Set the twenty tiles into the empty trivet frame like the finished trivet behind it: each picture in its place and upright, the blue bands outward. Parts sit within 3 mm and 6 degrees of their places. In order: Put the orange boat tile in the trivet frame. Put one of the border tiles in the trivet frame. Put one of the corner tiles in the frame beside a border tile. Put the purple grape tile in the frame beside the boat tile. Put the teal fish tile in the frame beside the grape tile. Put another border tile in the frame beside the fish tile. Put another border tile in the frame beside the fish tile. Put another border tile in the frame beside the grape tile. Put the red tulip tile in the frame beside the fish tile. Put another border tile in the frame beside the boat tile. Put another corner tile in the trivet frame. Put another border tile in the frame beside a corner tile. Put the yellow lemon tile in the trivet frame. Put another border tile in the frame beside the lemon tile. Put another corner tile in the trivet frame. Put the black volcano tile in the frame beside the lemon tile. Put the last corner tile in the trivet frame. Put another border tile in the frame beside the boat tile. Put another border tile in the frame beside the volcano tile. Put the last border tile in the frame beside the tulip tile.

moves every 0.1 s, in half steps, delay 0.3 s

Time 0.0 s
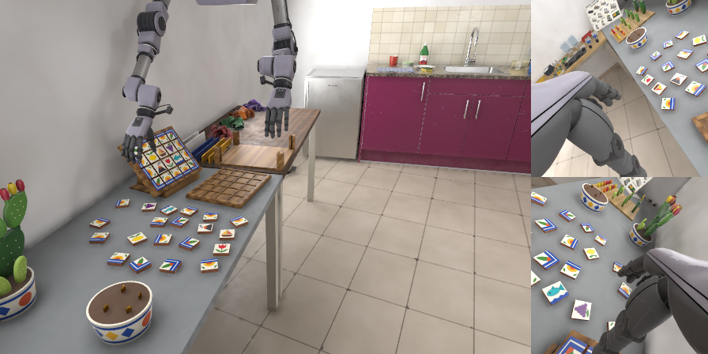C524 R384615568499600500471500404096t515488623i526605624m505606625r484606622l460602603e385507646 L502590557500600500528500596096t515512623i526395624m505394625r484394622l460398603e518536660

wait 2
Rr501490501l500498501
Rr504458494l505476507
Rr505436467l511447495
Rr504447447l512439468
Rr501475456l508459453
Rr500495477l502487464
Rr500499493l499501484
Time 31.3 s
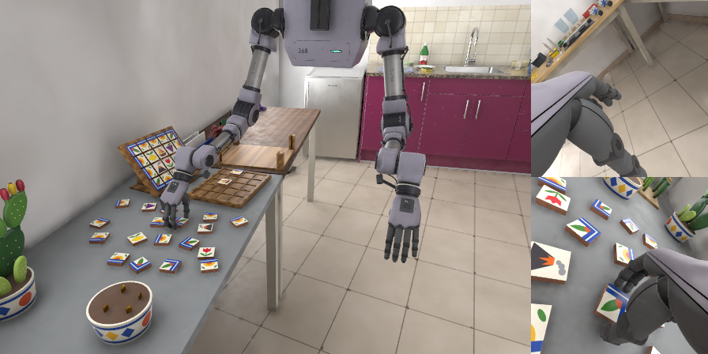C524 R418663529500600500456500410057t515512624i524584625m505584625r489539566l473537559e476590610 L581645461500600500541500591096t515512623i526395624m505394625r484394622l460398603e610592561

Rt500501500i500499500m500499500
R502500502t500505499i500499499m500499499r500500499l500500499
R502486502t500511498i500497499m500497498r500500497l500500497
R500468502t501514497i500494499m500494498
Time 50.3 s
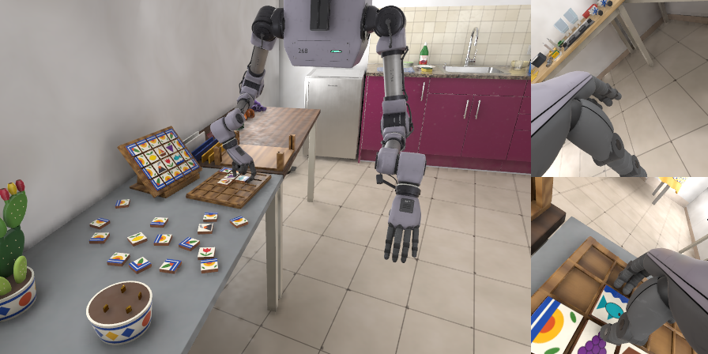C524 R470657607489599505590512458058t515509625i524583626m505582625r488541560l473539554e482576679 L581645461500600500541500591096t515512623i526395624m505394625r484394622l460398603e610592561

R489462489493498483500t500496500i500504500m500504500
R486464471497494494500
R481474440498488498500m500502500
R469482411500484498500
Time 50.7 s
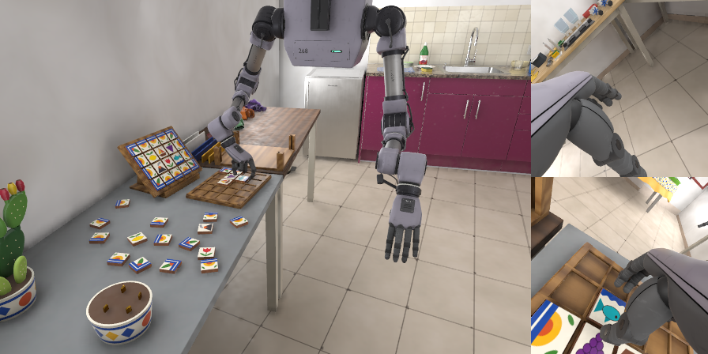C524 R470653606497600501591503458059t515510625i524584626m505584625r489540565l473538559e474571681 L581645461500600500541500591096t515512623i526395624m505394625r484394622l460398603e610592561

R459490388500482500500
R454496374500478500500
R454500372502478500500
R452502374500478502500
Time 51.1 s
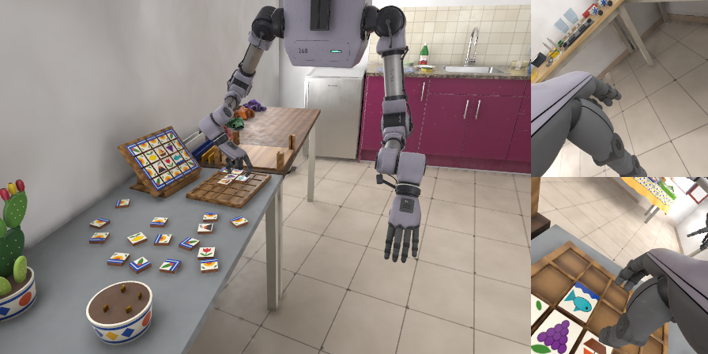C524 R466647595500600500594500465066t515506625i524587626m505587625r489540566l473537560e469576672 L581646461500600500541500591096t515512623i526395624m505394625r484394622l460398603e610592561

R452504372500476502500
R454508374500478502500
R457514384500480502500
R464520401500482502500
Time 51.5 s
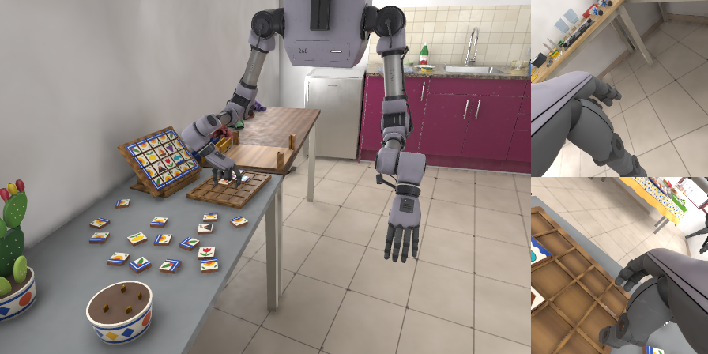C524 R455647567501600500598499481066t515506625i524587626m505587625r489540566l473537560e471590636 L581645461500600500541500591096t515512623i526395624m505394625r484394622l460398603e609592561

R475520434500488502500
R485518463500494502500
R493512483
hold
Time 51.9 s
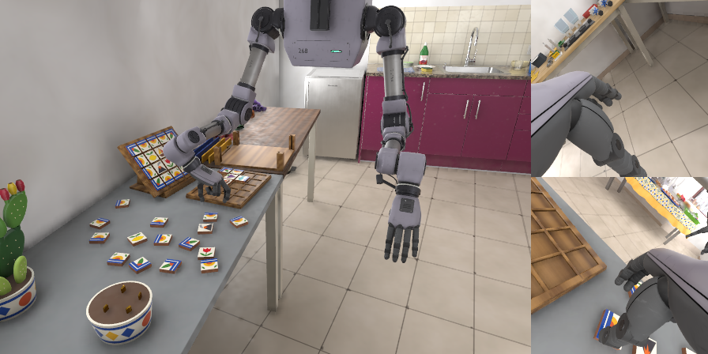C524 R446650542501600500600499497066t515506625i524587626m505587625r489540566l473537560e468584599 L581645461500600500541500591096t515512623i526395624m505394625r484394622l460398603e609592561

hold
hold
R498528502t500503500i500498500m500497500
R498554502500500502500t500502500i500500499m500499500
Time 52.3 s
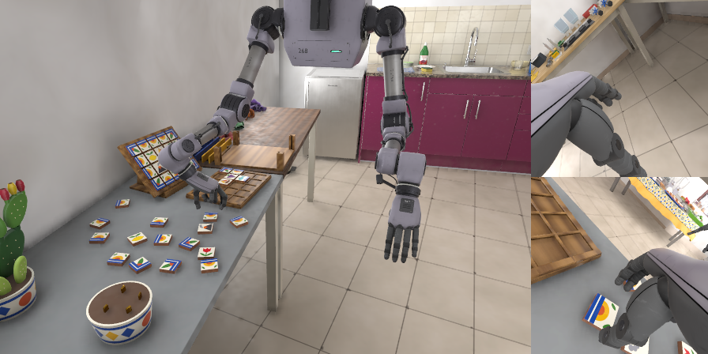C524 R444653536501600500600499500066t515506625i524587626m505587625r489540566l473537560e467579590 L581645461500600500541500591096t515512623i526395624m505394625r484394622l460398603e610592561

R500548500t501507500i500498500m500496500r500500499l500500499
R500526498t500501500m500498500r500500501l500501500
R498514500t500504500i500495500m500495500
Rt500505500i499492500m500492500r500500501
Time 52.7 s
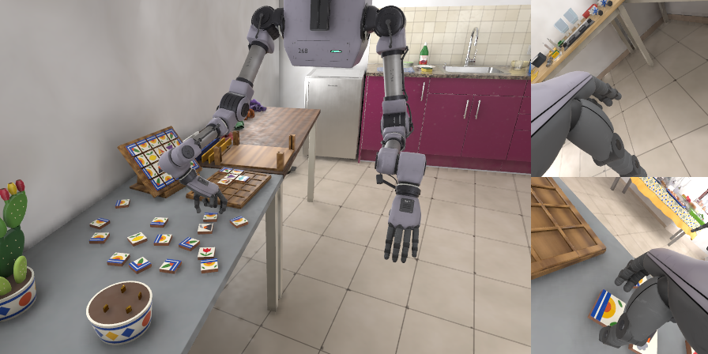C524 R444659537500600500600500500063t515508625i524586626m505586625r489540566l473537560e466577587 L581645461500600500541500591096t515512623i526395624m505394625r484394622l460398603e610592561

R500502500t500509500i499490500m500490500
Rt500511500i499489500m500489500l500499500
Rt500510500i499493500m500495500
Rt500501500i500499500m500499500
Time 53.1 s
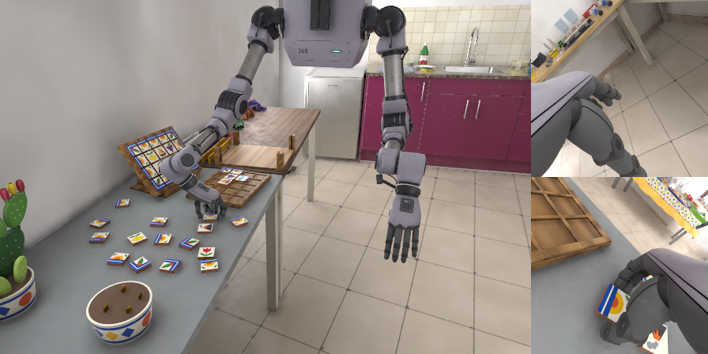C524 R444663537500600500600500500054t515512625i524582625m505581625r489540566l473538560e465574584 L581645461500600500541500591096t515512623i526395624m505394625r484394622l460398603e610592561

R500498502t501507498i500498499m500497498r500500498l500500499
R500486502t501512498i500495499m500494498r500500497l500500497
R500470502498500500500t501515497i500493499m500493498
R502464504t501515498i499492499m500492499r500500497
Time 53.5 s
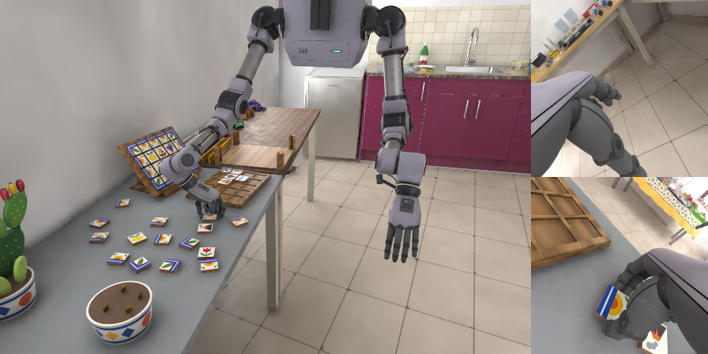C524 R444663537500600500600500500045t515516625i523576626m505576626r489540566l473537560e466574584 L581645461500600500541500591096t515512623i526395624m505394625r484394622l460398603e610592561

R505466512r500500497l500500498
R510456525500504500500m500491498l500500498
R516448544502508500500r500500497l500500498
R528462577502512498500l500500498
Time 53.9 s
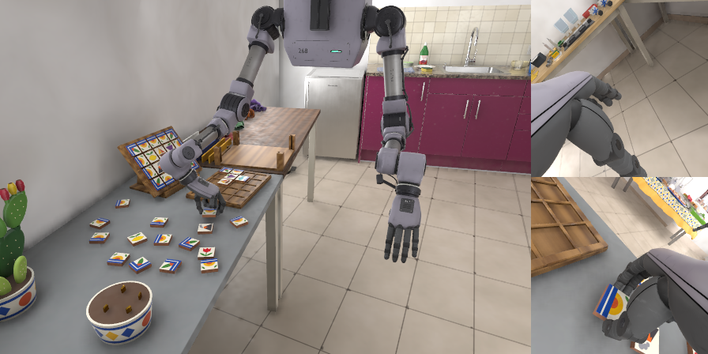C524 R444657537499600499600501500043t515517624i523575625m505575625r489540563l473537557e467579590 L581645461500600500541500591096t515512623i526395624m505394625r484394622l460398603e610592561

R538480603500514498500
R542494620500516498500t501516497m500492498r500501497l500501498
R542500618500518498500
R543502614500518498500
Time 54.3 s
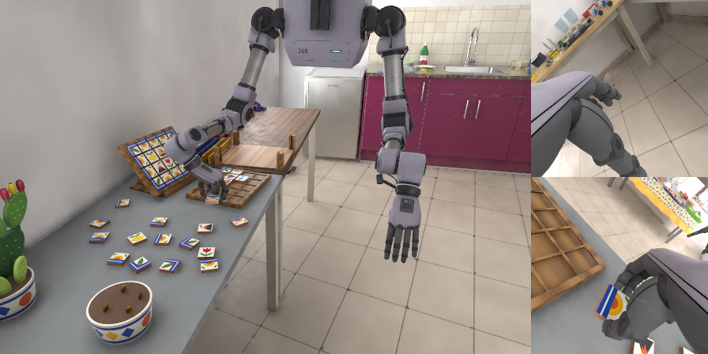C524 R448648547499600500600501495043t515517624i523575625m505575625r489540560l473537555e470587608 L581645461500600500541500591096t515512623i526395624m505394625r484394622l460398603e610592561

R543502616500516498500t501515498r500501499l500501499
R541504614500516498500
R543504616500516498500
R544506618500518498500r500501499l500501499
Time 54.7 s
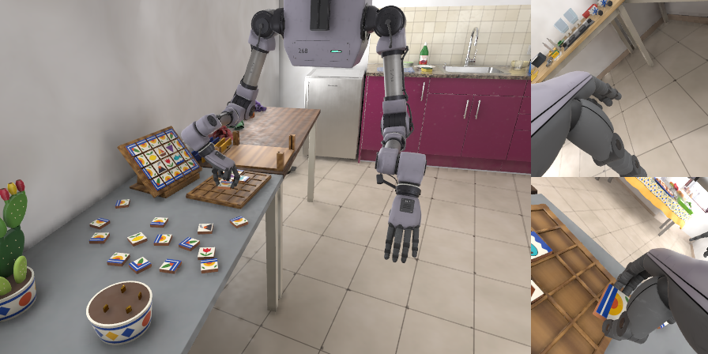C524 R457647572499600500598501482043t515517624i523575625m505575625r488541557l473538553e472589643 L581645461500600500541500591096t515512623i526395624m505394625r484394622l460398603e610592561

R543506614500518498500
R538510601500514500500
R533514591498512500500
R526516570498510500500
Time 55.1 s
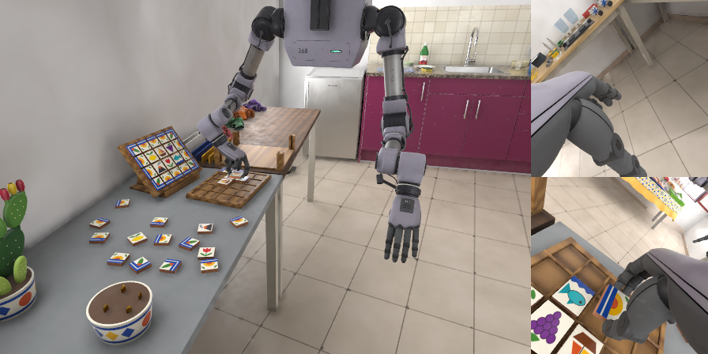C524 R467648598499600500595500470043t515517625i523575625m505575625r488542556l472539552e469575674 L581645461500600500541500591096t515512623i526395624m505394625r484394622l460398603e610592561

R516512547500506500500
R508508521
hold
hold
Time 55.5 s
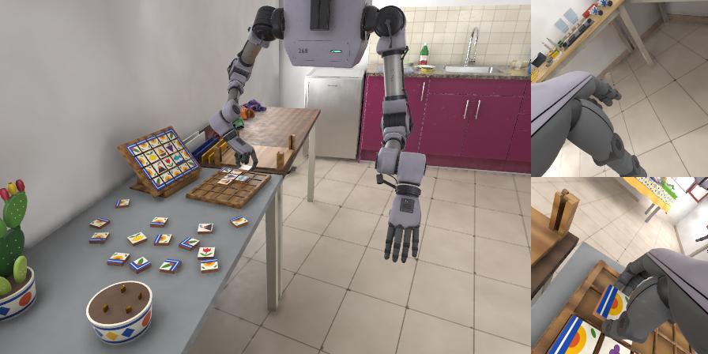C524 R474650617499600499592500460043t515517625i523575625m505575625r488543556l472540551e468559690 L581645461500600500541500591096t515512623i526395624m505394625r484394622l460398603e610592561

hold
R504512498507500511500t501512498i500495499m500494498
R508524495512500521500t500504500i500498500m500498500
R512522495509500517500t500499500i500501500m500501500
